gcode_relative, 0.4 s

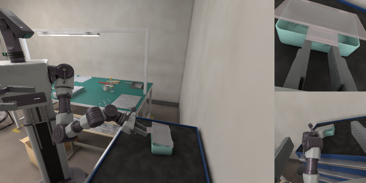R 432 66 329, 32 94 -7, 94 -33 -12, 104. L 515 545 62, 49 73 -47, 83 -56 0, 29. Camera 996 208 522, -81 46 -36, 48 88 2

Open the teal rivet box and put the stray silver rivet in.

T2 G91 G1 X15.0 Y23.7 Z50.1 A11.0 B-7.5 C-0.6 S29.5
